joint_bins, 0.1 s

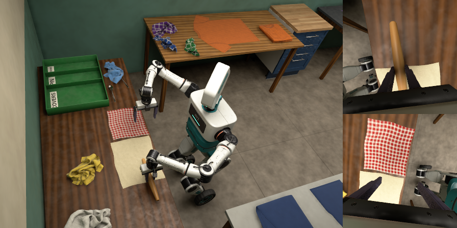R joints 117 45 -97 104 111 -98 -25, 425 -200 177, 0 0 -100, -100 9 0, 128. L joints 100 32 -99 80 99 -88 -47, 539 185 63, 0 0 -100, 100 -7 0, 35. Torso joints 262. Base. Camera 945 895 1606, -37 -56 -74, -89 43 12

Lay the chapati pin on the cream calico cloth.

128 128 128 128 128 128 128 255 128 120 129 127 128 129 135 50 128 128 128 128
